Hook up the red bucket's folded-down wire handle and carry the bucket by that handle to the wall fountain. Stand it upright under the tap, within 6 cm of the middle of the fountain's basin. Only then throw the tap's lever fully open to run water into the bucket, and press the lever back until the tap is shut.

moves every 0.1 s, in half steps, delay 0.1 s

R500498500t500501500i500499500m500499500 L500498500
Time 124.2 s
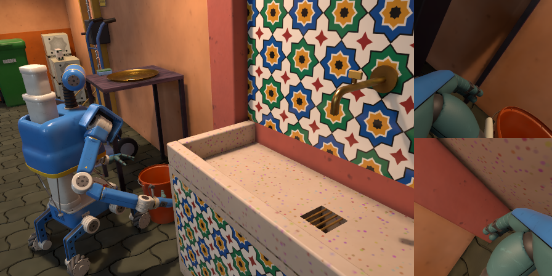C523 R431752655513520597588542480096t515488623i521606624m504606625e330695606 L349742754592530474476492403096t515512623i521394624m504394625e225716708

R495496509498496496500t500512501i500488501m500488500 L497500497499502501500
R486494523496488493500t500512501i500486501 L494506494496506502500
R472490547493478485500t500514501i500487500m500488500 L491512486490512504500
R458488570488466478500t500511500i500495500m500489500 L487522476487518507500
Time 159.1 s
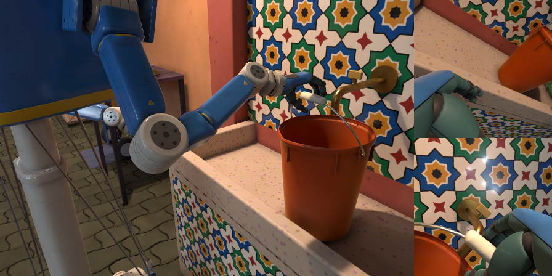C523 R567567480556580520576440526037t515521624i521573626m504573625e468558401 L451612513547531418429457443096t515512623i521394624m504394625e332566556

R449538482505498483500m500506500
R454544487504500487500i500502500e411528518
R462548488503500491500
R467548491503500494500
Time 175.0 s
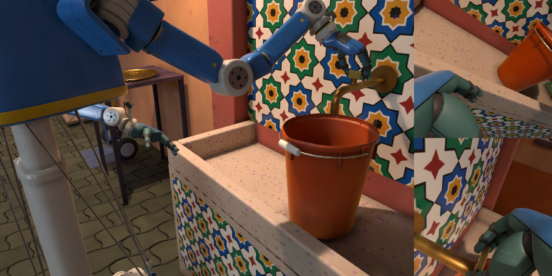C523 R605551499536591521552499415035t514521624i522563623m502580626e508544472 L451612513547531418429457443096t515512623i521394624m504394625e332566556

Rt501481500i499534500m501515498
Rt501489500i499523499m501506499
Ri500505500m501498500
Ri500496501
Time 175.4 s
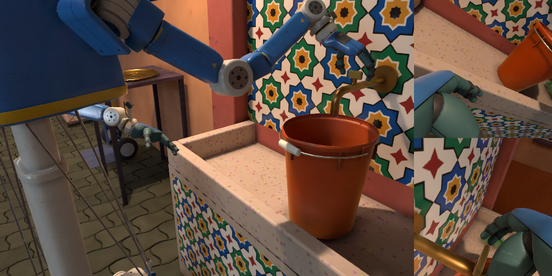C523 R605551499536591521552499414078t515502624i521596624m503595625e508544472 L451612513547531418429457443096t515512623i521394624m504394625e332566556

hold
hold
R490482488501500499500
R481466474503498497500
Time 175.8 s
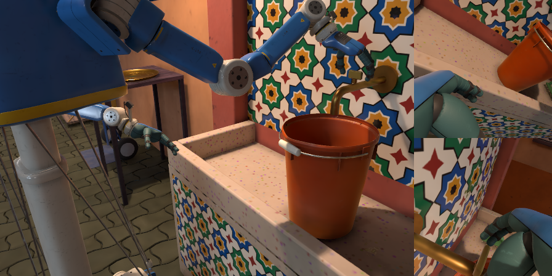C523 R605551499536591521552499414075t515501624i521592625m504592626e508544472 L451612513547531418429457443096t515512623i521394624m504394625e332566556

R467444465503490497500
R451432464503480497500
R433430464503470497500
R421440461504464498500
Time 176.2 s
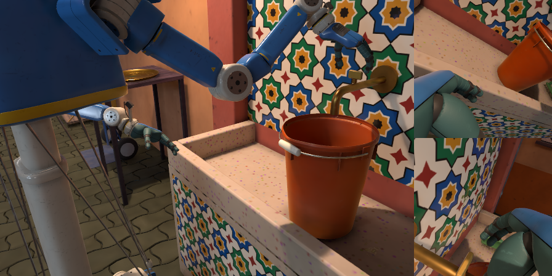C523 R600543494536590525557500418075t515501624i521592625m504592626e508547468 L451612513547531418429457443096t515512623i521394624m504394625e332566556

R413454458504464496500
R414464457506466494500e470540447
R430476464506474494500e473532455
R450482474506480497500
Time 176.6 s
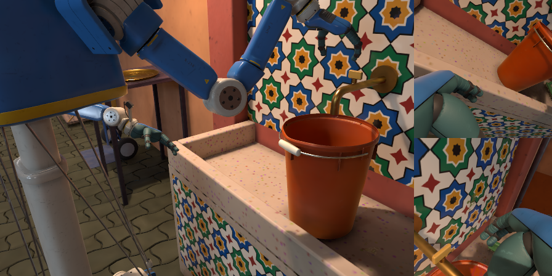C523 R586534488533588534572500431075t515502624i521592625m504592626e503554458 L451612513547531418429457443096t515512623i521394624m504394625e332566556

R473490488
hold
hold
hold
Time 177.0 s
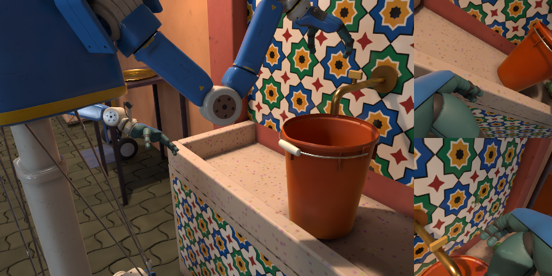C523 R578531483530586540580500440075t515502624i521592625m504592626e500557454 L451612513547531418429457443096t515512623i521394624m504394625e332566556

hold
hold
hold
hold
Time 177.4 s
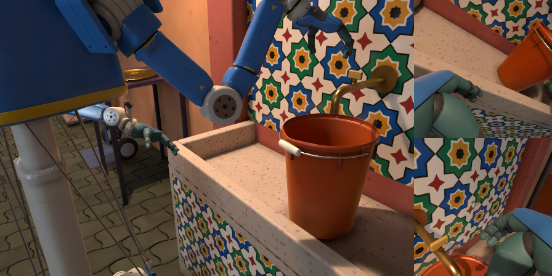C523 R578531484530587540580500439075t515502624i521592625m504592626e500557454 L451612513547531418429457443096t515512623i521394624m504394625e332566556

hold
hold
hold
hold
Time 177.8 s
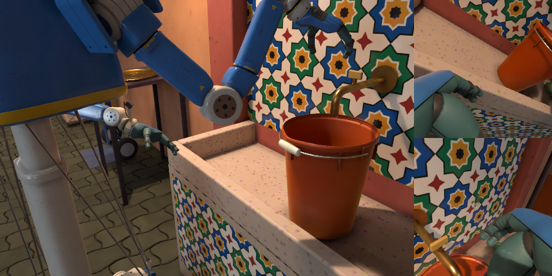C523 R578531484530587540580500439075t515502624i521592625m504592626e500557454 L451612513547531418429457443096t515512623i521394624m504394625e332566556

hold
hold
hold
hold
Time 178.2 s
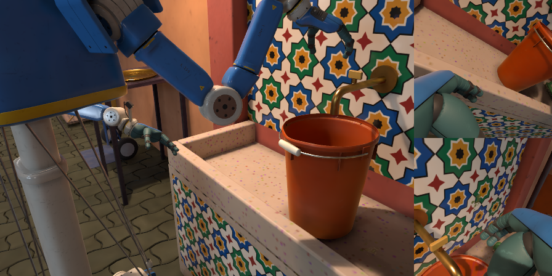C523 R578531484530587540580500439075t515502624i521592625m504592626e500557454 L451612513547531418429457443096t515512623i521394624m504394625e332566556

hold
hold
hold
hold
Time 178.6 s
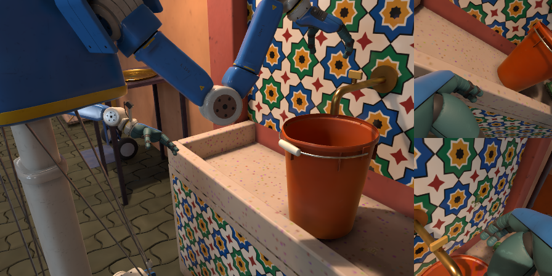C523 R578531484530587540580500439075t515502624i521592625m504592626e500557454 L451612513547531418429457443096t515512623i521394624m504394625e332566556

done
